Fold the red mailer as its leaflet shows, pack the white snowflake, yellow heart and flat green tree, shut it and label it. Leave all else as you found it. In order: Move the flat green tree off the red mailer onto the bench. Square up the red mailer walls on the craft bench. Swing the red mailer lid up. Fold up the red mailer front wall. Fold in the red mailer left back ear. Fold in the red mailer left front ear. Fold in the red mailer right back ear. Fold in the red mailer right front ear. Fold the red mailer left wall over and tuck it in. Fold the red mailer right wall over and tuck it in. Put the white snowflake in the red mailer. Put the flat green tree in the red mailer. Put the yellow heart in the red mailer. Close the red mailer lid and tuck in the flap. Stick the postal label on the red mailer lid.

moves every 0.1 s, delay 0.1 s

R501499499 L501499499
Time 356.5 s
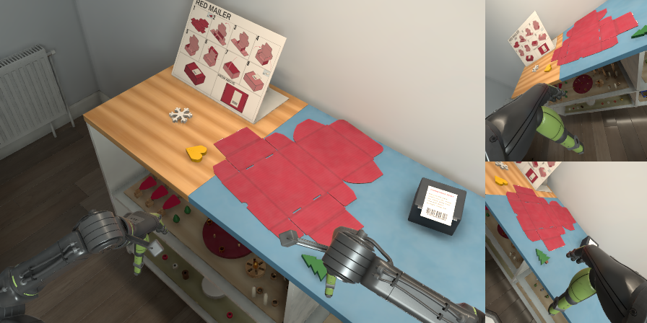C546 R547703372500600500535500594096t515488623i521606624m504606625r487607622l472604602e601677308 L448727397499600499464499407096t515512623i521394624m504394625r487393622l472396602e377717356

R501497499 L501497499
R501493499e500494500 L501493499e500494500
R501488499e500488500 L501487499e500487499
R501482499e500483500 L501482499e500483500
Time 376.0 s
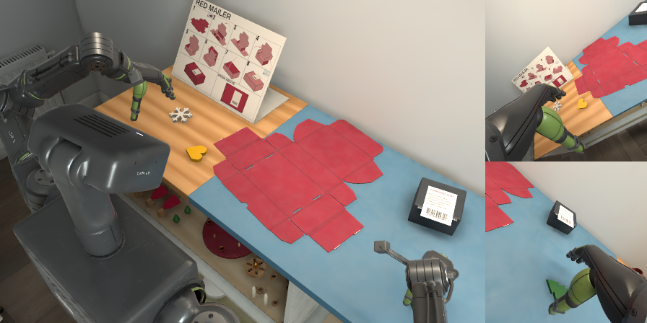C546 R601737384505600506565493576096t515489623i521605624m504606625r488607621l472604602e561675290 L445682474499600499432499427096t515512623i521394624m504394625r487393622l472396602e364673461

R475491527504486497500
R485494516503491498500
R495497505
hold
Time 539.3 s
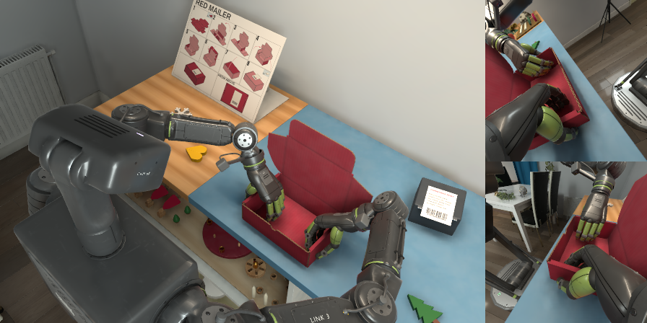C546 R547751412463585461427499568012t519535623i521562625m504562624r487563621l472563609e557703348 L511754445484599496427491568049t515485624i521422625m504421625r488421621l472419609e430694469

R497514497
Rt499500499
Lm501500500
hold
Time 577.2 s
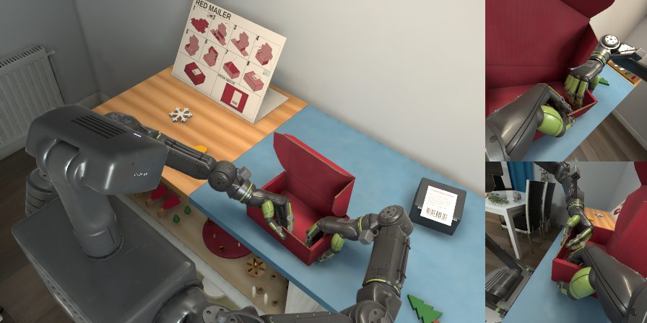C546 R547753412456587475431486571019t516530624i522564626m504564625r487564621l472566609e557708341 L528747422534552422411490455000t519465623i522452625m504453624r488455621l473451609e421700469

R499509496t500504500i500494500r500495500 L499504498t500501500i501499500m500499500r500499500l500499500
R499506497t500499500i500494500m500495500r500495500l501495500 L499502498t500503500i501497500m500497500r500497500l500497500
R499503497t500499500i500494500m500495500r500495500l501495500 L499501498t500504499i501492501m500495500r499495500l499495500
R499503498i500494500m500495500r500495500l500495500 L499500498t498515500i501479500m500477501r499481500l499481500
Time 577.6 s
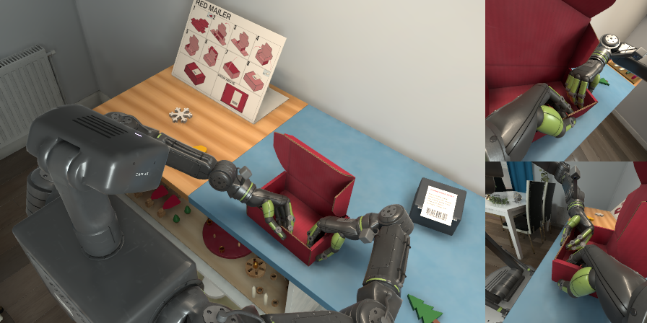C546 R547752411456586474431487572010t515533625i521558626m504558625r487558622l472561609e557708342 L529747422534552422411489455002t519468624i522451625m504452624r488454621l473450609e421700469

Ri500498499m500495500r500495500l500495500 Lt497524500i500472501m501475501r499471501l499474501
Rt501506499i500495498m500499499r500494500l500493500 Lt497516501i499480500m500481501
Rt502518494i499489495m500497497 Lt498504500i499489500m500489500r501486500
Rt503528489i499484493m501494496r501495498 Li499497500r501494500l501494499
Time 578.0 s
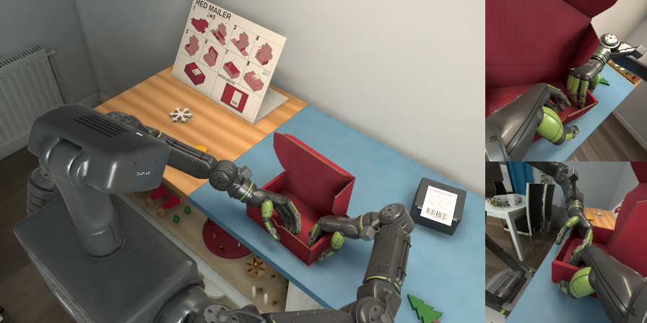C546 R546752412454584472432487572007t515532625i521555626m504554626r487552622l472554609e557708342 L529747422534552421411489455046t516488624i522425626m504428625r487428622l471425610e421700469

Rt503530486i498482492m501492496r501494497 Lm500496500
Rt503530487r501493497l501497499
Rr501494497
L498498497t500499500i500501500r500501500l500501500
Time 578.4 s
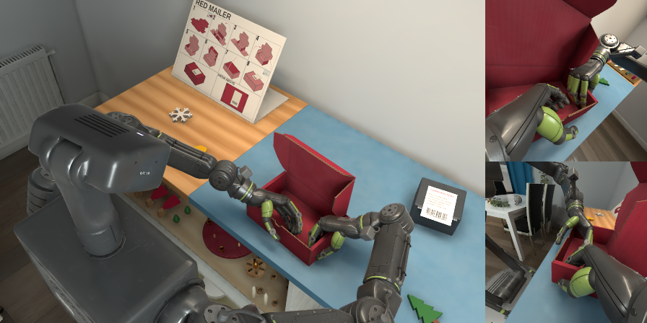C546 R547752412454585472432487572004t516534624i526553625m505553624r487551622l473551610e557708343 L529747422534552421411489455047t515484624i521422626m504422625r487422622l472420609e421700469

R499506496t502531486i493483492m500494497 L497480497m500501500
R499508496 L496460497
L489458506502501499500
L480467517504502499500
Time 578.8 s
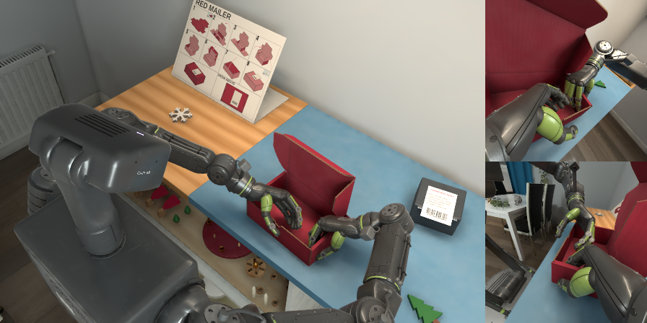C546 R546752412454584472432487572004t516534624i522553625m504552624r487551622l472551609e557708343 L528738422534551421411489455046t515484624i521423626m504423625r488423622l472420609e419697471

R500509497 L473479528506503500500
Rl502498499 L468489534508504500500
L467494536508504500500
L467495536508504500500
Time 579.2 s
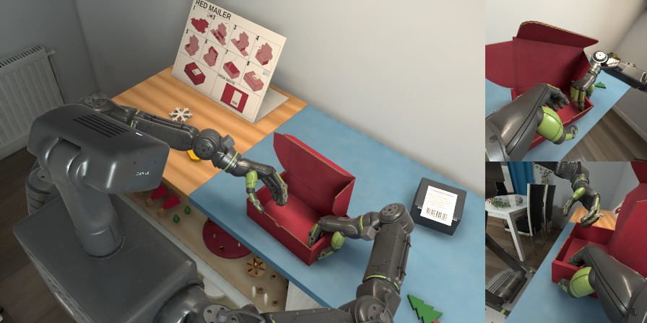C546 R546752411454584472431486571004t515534624i520553625m504552624r487551622l472551609e557708343 L517729434531558425410494457045t515483624i521423626m504423625r488423622l472420609e406690473

Rr501495498l500499499 L468495537508504500500e468497496
L471495539508504500500e474496496
L482493543506503500500e487497498
L495492546504502500500e503499501
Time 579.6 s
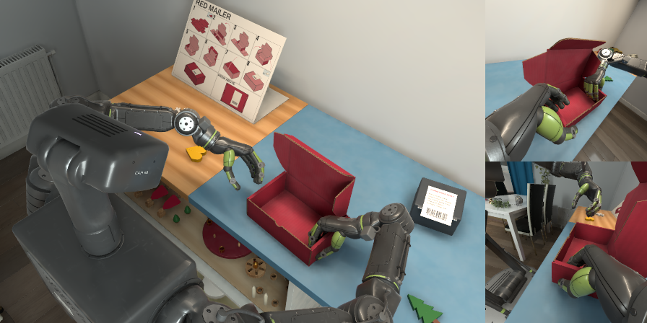C546 R546752411454584472431487572004t515534624i520553625m504553624r487551622l472551609e557708343 L502727451527567431408498462045t515483624i521423626m504423625r488423622l472420609e391689472

L507491547e516501503
L514492546e525502504
L518492546e532501504
L521492545501499499500e537501503
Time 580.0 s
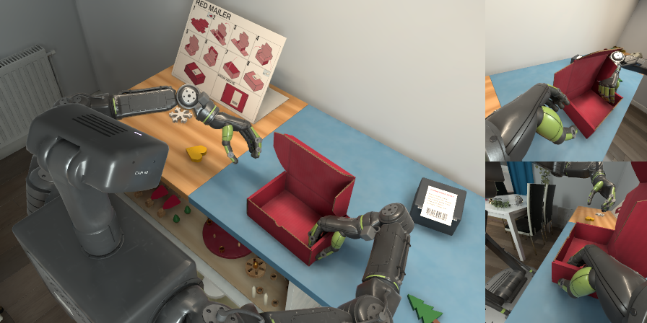C546 R546752411454584472431487572004t515534624i520553625m504553624r487551622l472551609e557708343 L503724472526569432407500464045t515483624i521423626m504423625r488423622l472420609e397689473

L528495539502497497500e540502501
L536498531502495494500e541504498
L541500526503493493500
L542501522504492492500
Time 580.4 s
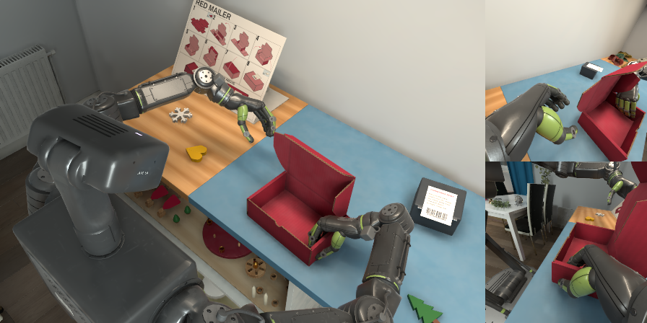C546 R546752411454584472431487572004t515534624i520553625m504553624r487551622l472551609e557708343 L516722489532568434408505461045t515483624i521423626m504423625r488423622l472420609e414690473

L535500506505491490500
L526499489505490488500
L513498488503492491500
L504499495
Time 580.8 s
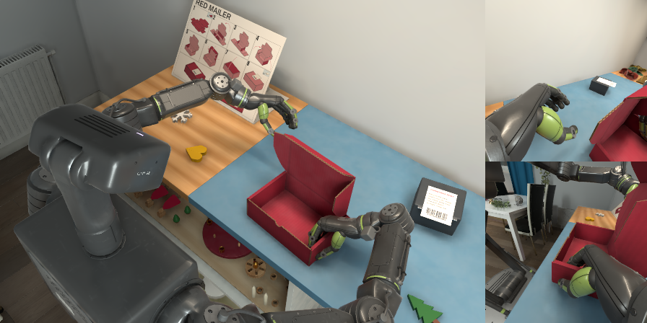C546 R547752411454584472431486571004t515534624i520553625m504553624r487551622l472551609e557708343 L532721493549566444415521451045t515483624i521423626m504423625r488423622l472420609e423695471

hold
hold
hold
hold
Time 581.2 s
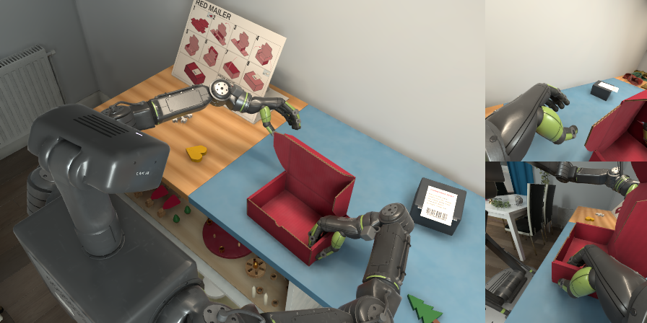C546 R546752411454584472431487572004t515534624i520553625m504553624r487551622l472551609e557708343 L533721492553565446418524448045t515483624i521423626m504423625r488423622l472420609e421696471

hold
L499500499
hold
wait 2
L500499490
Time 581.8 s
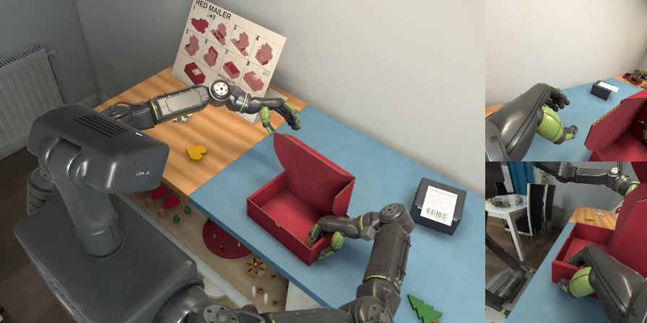C546 R546752411454584472431487572004t515534624i520553625m504553624r487551622l472551609e557708343 L533722492553565446418524448045t515483624i521423626m504423625r488423622l472420609e421696471

L498499481500501500500
L491500478e482495504
L485500479e476494504
L485500479e476497502
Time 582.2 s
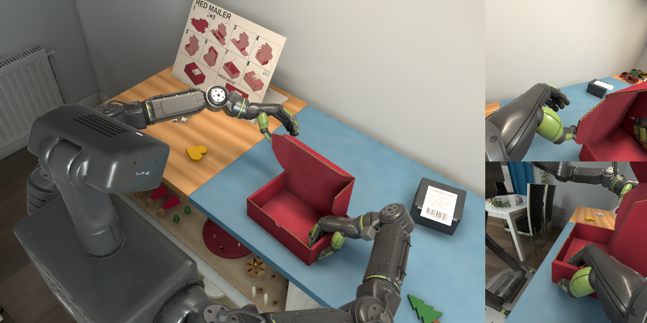C546 R547752411454584472431487572004t515534624i520553625m504553624r487551622l472551609e557708343 L530722484553565445417524449045t515483624i521423626m504423625r488423622l472420609e416695472

L489502478t500501501
L495501479
L500500481t501503501
L502500488t502504501
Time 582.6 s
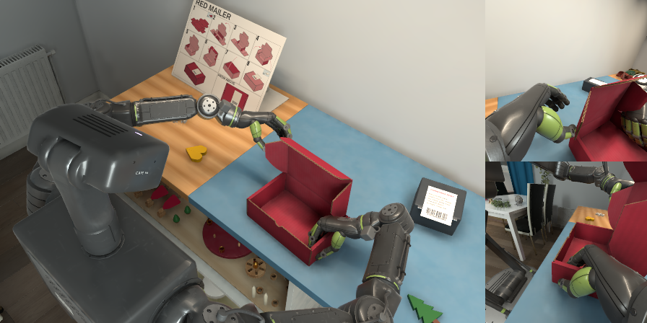C546 R547752411454584472431487572004t515534624i520553625m504553624r487551622l472551609e557708343 L526722476553565445417524449043t513481624i521423626m504423625r488423622l472420609e407694472

hold
Lt503504500
hold
L501500497t503504500
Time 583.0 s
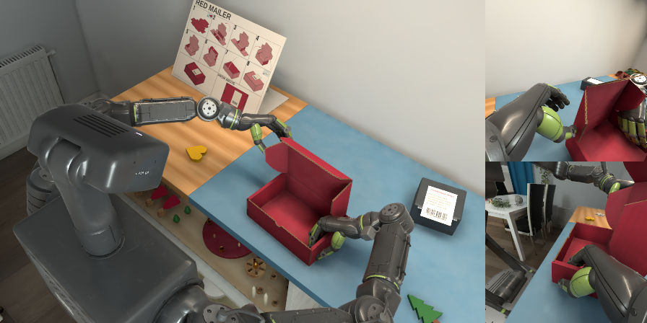C546 R547752411454584472431487571004t515534624i520553625m504553624r487551622l472551609e557708343 L526722474553565445417524449044t514482625i521423626m504423625r488423622l472420609e407693473

L503500492
L506500487t503504500
L509499486501500501500
L511498486
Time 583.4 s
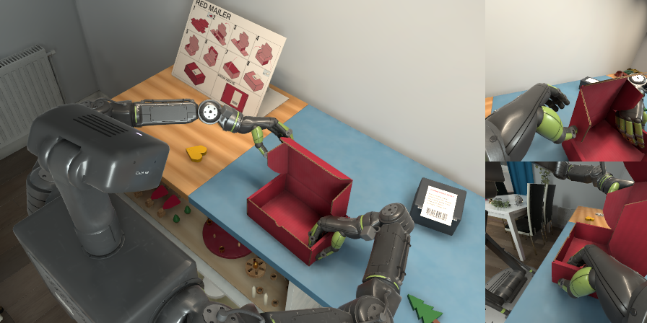C546 R547752411454584472431487572004t515534624i520553625m504553624r487551622l472551609e557708343 L527722471552565445417524449046t515484624i521423626m504423625r488423622l472420609e407692473

L512498487500500500500
L513499488t503501501
L514500488
L514499489t503499501
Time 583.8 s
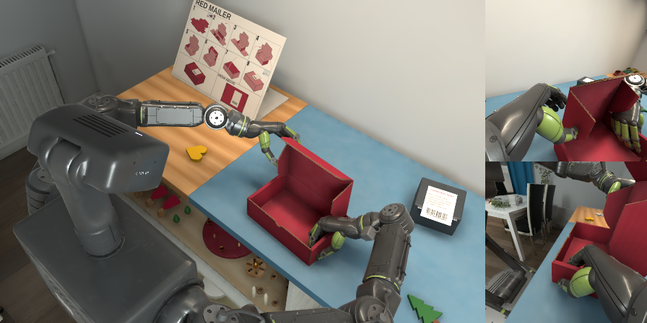C546 R547752411454584472432487572004t515534624i520553625m504553624r487551622l472551609e557708343 L532722466552565445417524449048t515486624i521423626m504423625r488423622l472420609e411690473

L514499489t502499500
L514499490t502498500e514492500
L509499494t501498500
Lt501498500
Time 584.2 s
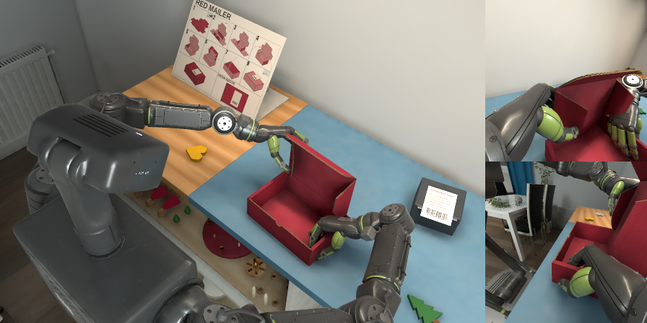C546 R547752411454584472432486572004t515534624i520553625m504553624r487551622l472551609e557708343 L537722462552565445417524450047t516486625i521423626m504423625r488423622l472420609e417688473

Lt501497500
hold
L501499500t500499500i500506500m500506500r500507500l500505500
L503499498t499500500i500512500m500512500r500513500l500511500
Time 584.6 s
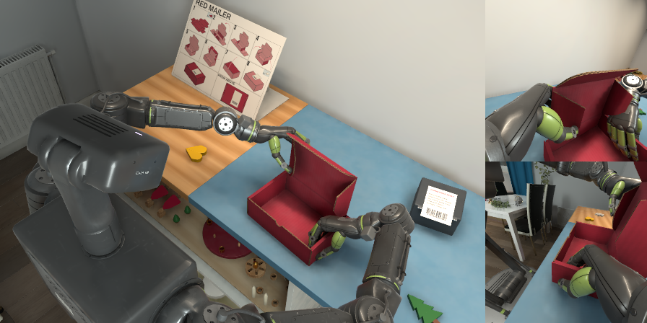C546 R547752412454584472432486572004t515534624i520553625m504553624r487551622l472551609e557708343 L537722461552565445417524449046t516484625i521423626m504423625r488423622l472421609e418687473

L505498497500501500500i500512500m500512500r500513500l500511500
Li500513500m500512500r500512500l500511500
L502500500t501494499i500500499m500498499r500502500l500504500
L502500500t501489498i500499498m500496499
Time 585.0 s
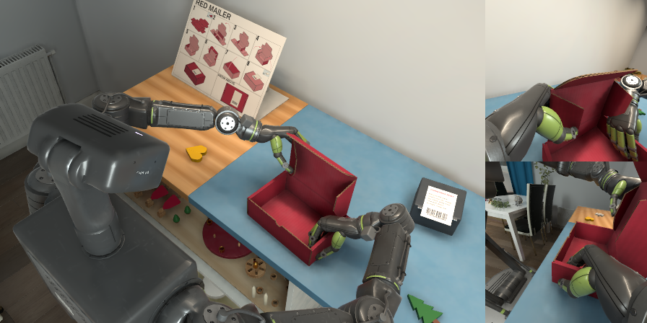C546 R547752412454584472432486572004t515534624i520553625m504553624r487551622l472551609e557708343 L539722461552565445417524450034t514486625i521436626m504437625r487438622l472434609e419687473

L502500501t502483497i500502498m500499499r500500499l500502500
L502500502t501486498i500506499m500503500r500503500l500504500
L502500502i500508499m500504500
L502500502i500508498
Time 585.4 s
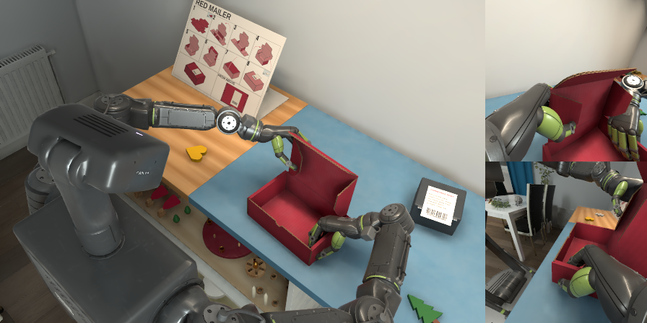C546 R547752412454584472432486572004t515534624i520553625m504553624r487551622l472551609e557708343 L539722462552565445417524450023t515474623i521436625m504436625r487439622l472437609e419688473

L502500502t500493499i499508498m500503499r500502500l500502500
Lt500491498i499508498m500503499r500502500
L499500501t500490498m500504499r500502500l500502500
Lt500490498i500507499m500503500r500502500l500502500
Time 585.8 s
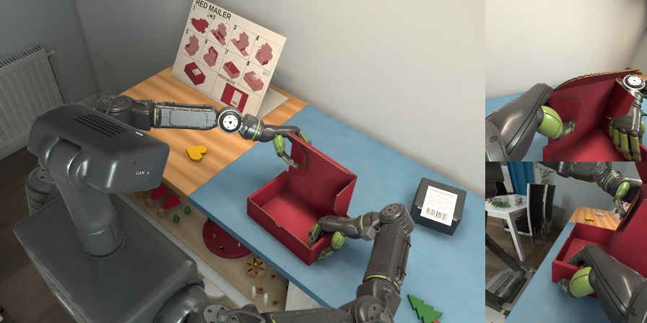C546 R547752412454584472432486572004t515535624i520553625m504553624r487551622l472551609e557708343 L540722462552565445417524450014t515470623i520442624m504439624r487441622l473439609e420689472

Lt500491498i500507498m500503500r500503500l500502500
Lt499494499i500508498m500503500r500503500l500503500
Lt499496499m500503500r500504500l500504500
Lt499495499
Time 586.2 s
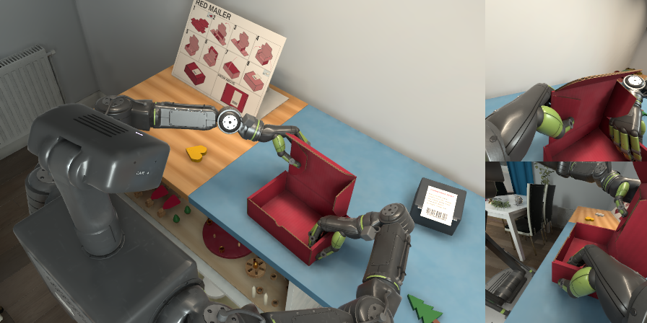C546 R547752412454584472432486572004t515535624i520553625m504553624r487551622l472551609e557708343 L540722463552565445417524450008t516466623i521444624m504443624r487444622l473442609e420689472

Lt499493498i500508498m500502500
Lt499491498
Lt499490497i499509497m500502500
L500500499t499488496i499511496m500503499r500502500l500502500
Lr500503500l500503500
Lt499490498i500509498m500502500
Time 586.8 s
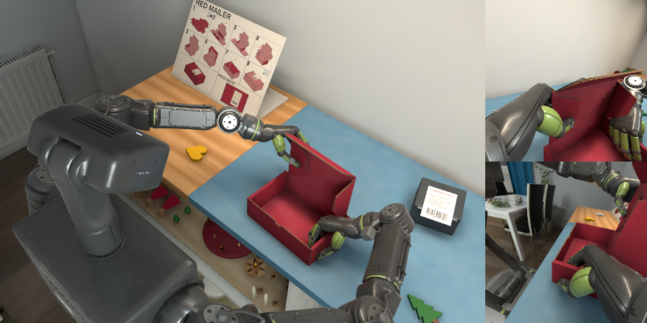C546 R547752412454584472432486572004t515535624i520553625m504553624r487551622l472551609e557708343 L540722463552565445417524450006t515466623i521444625m504446624r487447622l473445609e420689472

Lt498493499i500507498m500500501
Lt498495499i499506498m500499501
Lt498497499i499505498m500498501
Lt497499500i499503499
Lt498500500m500498501
Li500502500
Lt499500499
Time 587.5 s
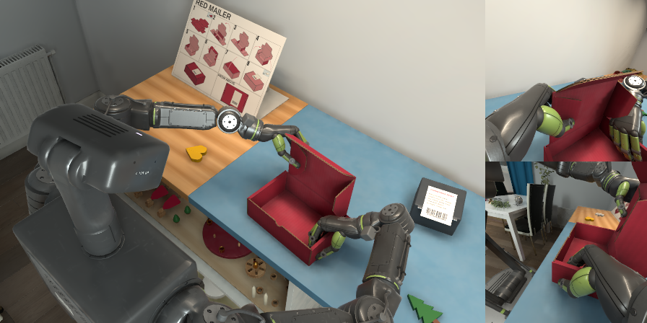C546 R547752412454584472432486572004t515535624i520553625m504553624r487551622l472551609e557708343 L540722463552565445417524450008t515468624i521444626m504446625r487449622l473448609e420689472

R499508496t502523492i500486495m500495498r501496498l501499500 L500500499t499500500i500501500
R499506496t501508497i500495498m500498499r500499499l501500500 L497499499t500499500
R500503496t500499500i500501500m500501500r500501500l500501500 L494499499t500500501i500499500m500499500r500499500l500499500
R500500495t500497500i499504500m500503500r500503500l500502500 L493498499t500502500i500497499m500497500r500496500l500496500
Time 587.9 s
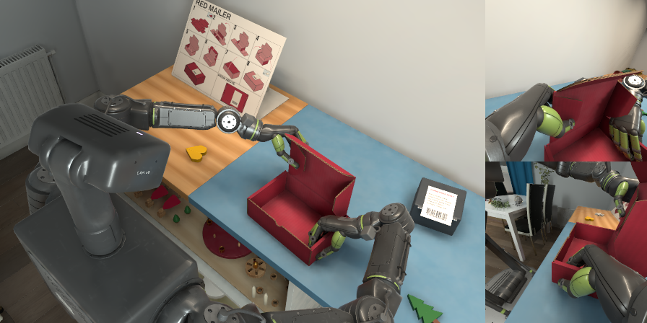C546 R547752412454584472432487572005t515534624i521554626m504553625r487552622l472552609e557708343 L539722463552565445417523450010t515469624i521443626m504445625r487449622l473448609e419689473

R499498495497501501500t500495500i500506500m500505500r500504500l498505500 L494497499t500504500i500496499m500495500r500494500l500494500
R498496495501502496500t500485500i500517499m500514500r499522500l500522500 L494497500t499516499i500485499m500486500r500476500l500480500
R497495494506504489500t500475500i500528499m500524500r500530500l501531500 L493497501t500529498i499475498m500474500r500471500l499474501
R496493494509505486500t500473500i500527500m500528501r500533499l502533499 L491497501t500541496i499460497m500469501r500465500l499466498
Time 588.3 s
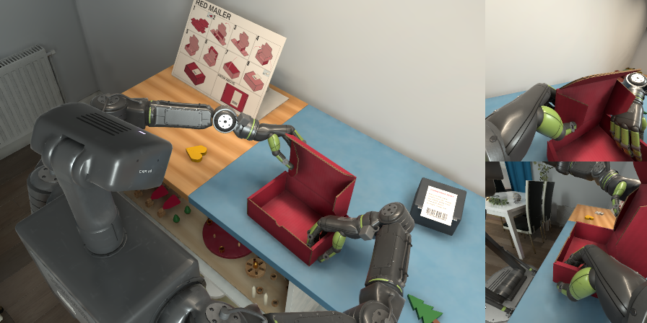C546 R547750411458587474432489573025t515524624i521565626m504563625r486565623l470565610e558708340 L536722464552565445417523450031t515480625i521432626m504436625r487435622l472435610e416689473

R496492495510504486500t500482500i500521500r502521499l501521498 L490498502t501540493i500468499m500466501r501473501l500473495
R497491496511504487500m500515500l501508498e506494472 L489499506t501517498i500482500m500475500r500481500l501483494
R498488496513504488500l501503499 L488499510t500500501m500485499r500487499l501491496
R498484496514504489500r500501500 L489499513i500499500r500491498
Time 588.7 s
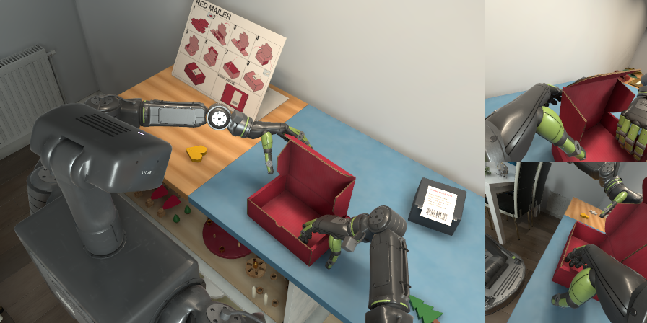C546 R547747409477597491435492576073t515502624i521591626m504589626r488592622l472591608e561706326 L532722466552565445417524450096t516519620i521396625m504397626r488401623l473405607e412690473

R498481495514505490500m500501500 L488498514r500494499l499494497
R500474493511508490500 L479499523l499495497
R502469491507511490500 L470500532500498501500e480504499
R507476487502515494500 L466502533501494504500e477491501
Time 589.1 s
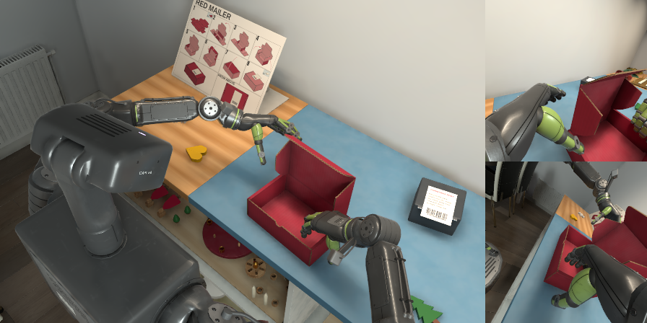C546 R548737408493599511442487580075t515501624i521591626m504592625r488592622l472594608e562703312 L525722475552566445417523450096t516513623i521395624m504394625r488394622l473399604e407693473

R513486483498517498500 L466504533503491508500
R518495481496518500500 L469505530504489511500
R521500481496518501500 L470506529503487512500
R522502482497518502500 L470506529503487511500
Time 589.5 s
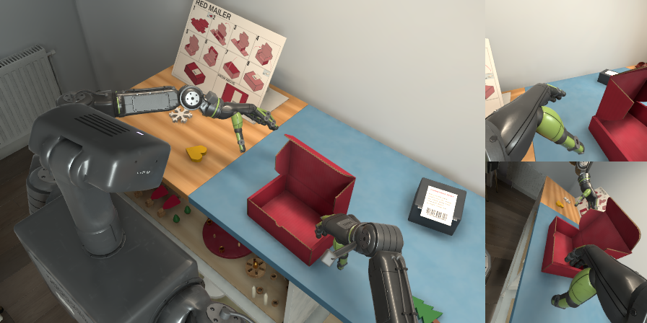C546 R554732401499600508464492593075t515501624i521591626m504592625r488592622l473594608e562697302 L510724490550574455423515439096t516513623i521395624m504394625r488394622l473399604e397687473

R521503484497518502500 L470507529504487511500
R521503486497518501500 L470507529504487512500
R520502488498518500500 L471506528503488511500
R520503489499518500500 L471507529503487511500e493488499
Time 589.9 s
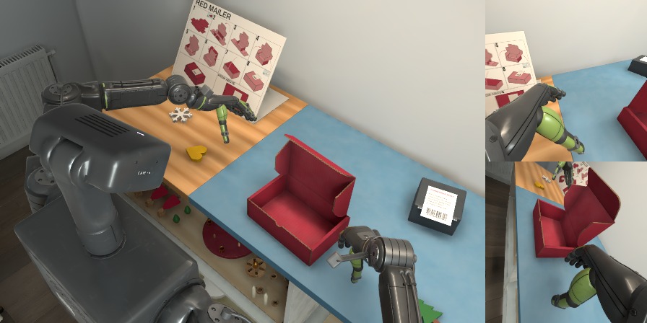C546 R564734394499600505491495600075t515501624i521591626m504592625r488592622l473594608e560693294 L497728504544584469435506425096t516513623i521395624m504394625r488394622l473399604e390680473

R520503490499518500500 L470507529504487511500
R521503489499518500500e498492492 L470506529504487512500
R521502489500518500500e498491493 L471507529503487512500
R520503490500518500500e498496495 L472507529503488511500
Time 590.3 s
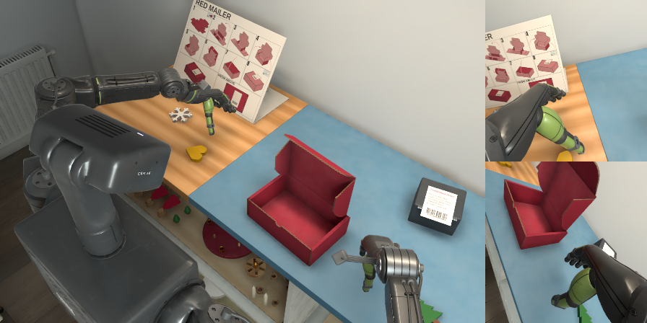C546 R574735389499600504519497598075t515501624i521591626m504592625r488592622l473594608e559691289 L484732518533592481450501413096t516513623i521395624m504394625r488394622l473399604e387675472

R520504490499519500500 L471508529503488512500
R521502490499519500500 L471507529504487512500
R521503489499518500500 L471507529504487511500
R520503489499518500500 L471507529504487511500
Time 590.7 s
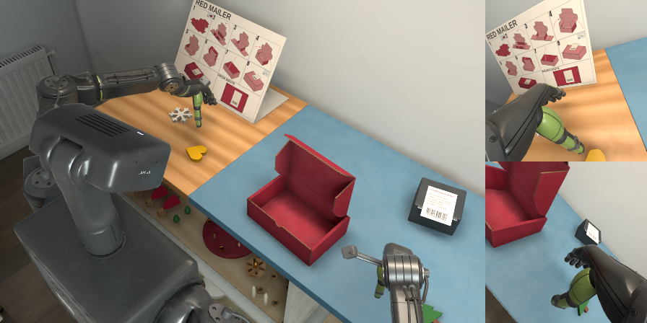C546 R583737385500600503546498589075t515501624i521591626m504592625r488592622l473594608e558689286 L470736531519598491468498405096t516513623i521395624m504394625r488394622l473399604e388674472

R521503489499519500500 L470509530503487511500
R521503489499518500500 L469511530503488511500
R522504489499518500500 L468514530503490509500
R525506487499518499500 L467519529502494506500e509508501
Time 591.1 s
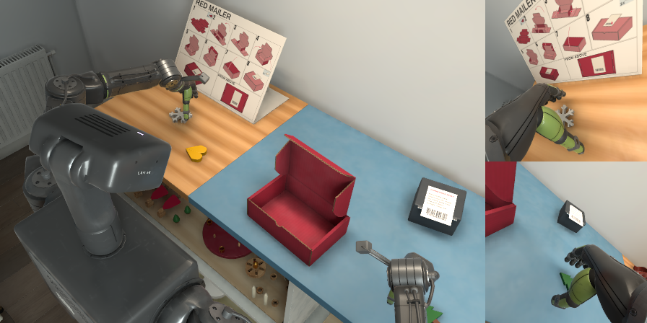C546 R593739380499600501569500572075t515501624i521591626m504592625r488592622l473594608e558690286 L456741546504600498487499401096t516513623i521395624m504394625r488394622l473399604e393675473

R528509485499517499500 L468521524501497503500e507507501
R532516480500512500500 L480513513e503506500
R533521478500506500500 L494503504
R521515485500503500500 L499500499501500500500t500499500
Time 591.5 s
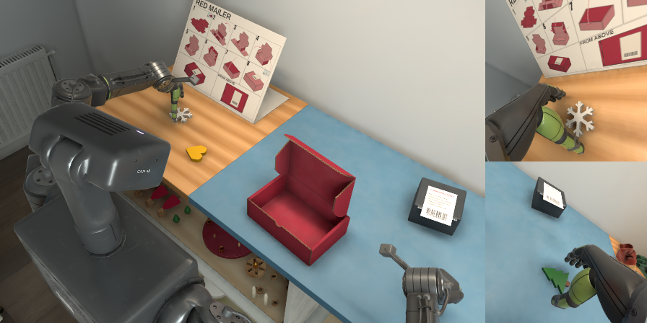C546 R606745373499600500583500556075t515501624i521591626m504592625r488592622l473594608e558691287 L445748555500600499491499400096t516513623i521395624m504394625r488394622l473399604e395678474

R508503494 L500497498
hold
hold
hold
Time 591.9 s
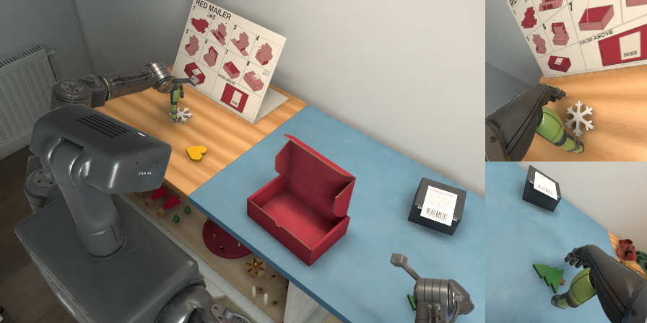C546 R610748370500600501584500554075t515501624i521591626m504592625r488592622l473594608e558691286 L446748554500600500491500400096t516511623i521395624m504394625r488394622l473399604e395678474

hold
hold
R500499499
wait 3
L505509498t500499501i500502501m500502500r500502500l499498499
L509518497
